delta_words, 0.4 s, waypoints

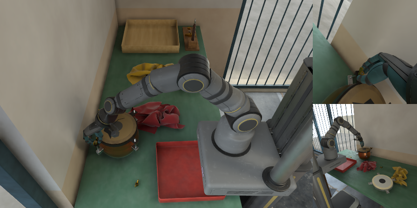R -248 786 536, 0 100 2, -99 1 -12, 15, tips 13 25 105, 18 52 105, 4 53 105. Base. Camera 945, 0 73 69, 100 0 0

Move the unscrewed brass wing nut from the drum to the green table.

R left 1 down 2 near 2 tipnear 3 cw 23 open 1t500500500i500501500m500500500 B500500500
